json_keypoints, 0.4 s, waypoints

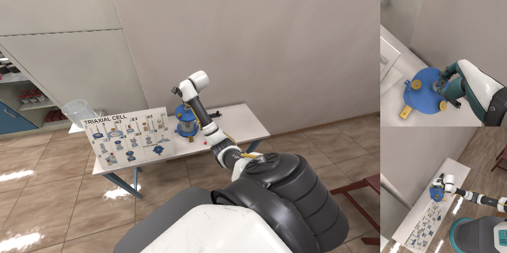R 534 -364 233, 0 0 -100, 98 -21 0, 15, tips 16 29 124, 24 59 126, 6 60 125, -10 43 56, -22 42 51. Base. Head -35 50. Camera 58 -49 714, 52 -37 -77, -58 -81 0
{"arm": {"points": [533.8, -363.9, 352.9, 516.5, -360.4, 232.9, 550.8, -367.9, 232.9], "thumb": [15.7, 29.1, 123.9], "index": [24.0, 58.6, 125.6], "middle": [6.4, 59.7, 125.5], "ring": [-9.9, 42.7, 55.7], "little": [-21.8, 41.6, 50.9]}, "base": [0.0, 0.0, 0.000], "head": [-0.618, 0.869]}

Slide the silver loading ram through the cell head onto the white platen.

{"arm": {"points": [534.4, -363.7, 352.1, 506.2, -357.3, 232.4, 560.5, -369.2, 231.8], "thumb": [15.9, 20.0, 124.2], "index": [24.2, 71.6, 125.7], "middle": [5.7, 71.8, 125.6], "ring": [-9.9, 40.7, 59.7], "little": [-21.3, 40.1, 53.9]}, "base": [0.0, 0.1, 0.000]}
